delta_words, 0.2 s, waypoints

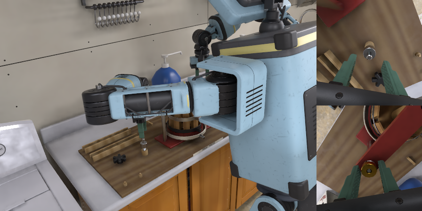R 182 431 1192, 1 100 -1, -100 1 -3, 34. L -108 552 953, 0 100 1, -12 1 -99, 48. Base. Camera 679, -3 42 91, 100 8 0

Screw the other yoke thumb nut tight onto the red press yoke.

R right 0 tipaway 0 open 3 L right 0 B500500500
